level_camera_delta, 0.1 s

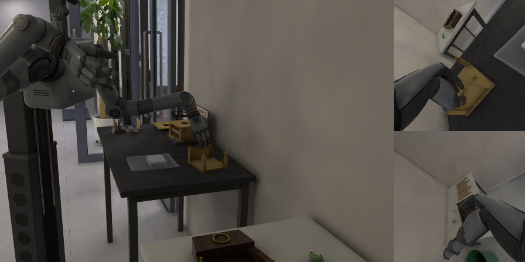R -225 110 1043, 92 27 28, 15 40 -90, 96, tips 17 -13 122, 29 106 123, 6 107 125, -18 107 121. L 30 555 1772, 24 97 8, -34 1 94, 16, tips 17 -30 123, 25 -63 124, 6 -63 124, -14 -63 121. Base. Camera 1460, 1 26 96, 100 -2 0

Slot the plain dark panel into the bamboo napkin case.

R500500500 L494461505500498501500t500500500i500500500m500501500r500500500 B500500500
